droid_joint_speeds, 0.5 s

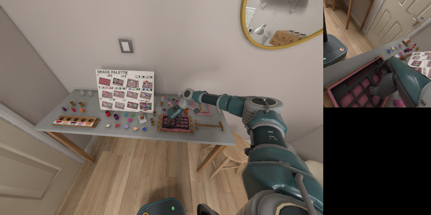R joints 76 48 -100 74 126 -62 -88, 537 -195 27, -2 -2 -100, -14 99 -2, 32, tips 15 14 124, 15 78 125, 6 44 67, -10 41 60, -22 40 54. Torso joints 707. Base. Camera 133 -22 629, 68 -15 -72, -22 -98 0

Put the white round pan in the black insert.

[0.07, 0.04, 0.03, 0.08, -0.02, -0.05, 0.08, 0.67, 0.000, 0.000, 0.000, 0.000, 0.000, 0.000, 0.000, -0.001, 0.011, 0.000, -0.002, 0.006, 0.002, -0.003, 0.006, 0.000, 0.000, 0.000, 0.000]
